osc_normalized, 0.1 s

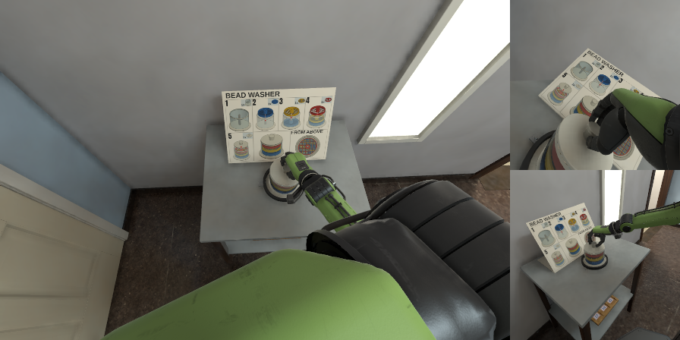R 442 -311 127, 37 -2 -93, 92 -14 37, 23, tips 14 28 124, 24 66 125, 6 67 125, -10 43 56. Base. Camera 109 -28 885, 44 -20 -88, -42 -91 0

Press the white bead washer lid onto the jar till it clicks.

[0.000, 0.000, 0.000, 0.000, 0.000, 0.000, 0.45, 0.000, -0.008, 0.000, 0.001, 0.008, -0.001, 0.000, 0.008, 0.000, 0.000, 0.000, 0.000, 0.000, 0.000, 0.000]
